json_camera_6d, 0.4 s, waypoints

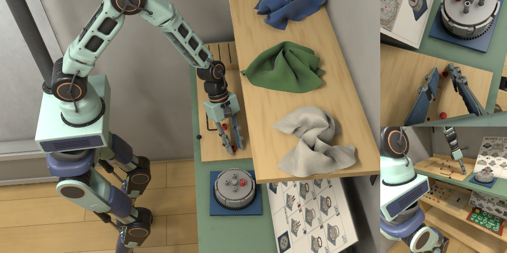R 147 62 1496, 30 84 46, -85 45 -27, 28. Base. Camera 2109, -9 -63 -77
{"arm": {"position": [0.147, 0.062, 1.496], "rotation": [0.436, 0.311, -0.844, -0.849, 0.452, -0.272], "gripper": 0.028}, "base": [0.000, 0.000, 0.000]}

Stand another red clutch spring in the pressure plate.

{"arm": {"position": [0.147, 0.062, 1.496], "rotation": [0.436, 0.310, -0.845, -0.849, 0.454, -0.272], "gripper": 0.009}, "base": [0.000, 0.000, 0.000]}
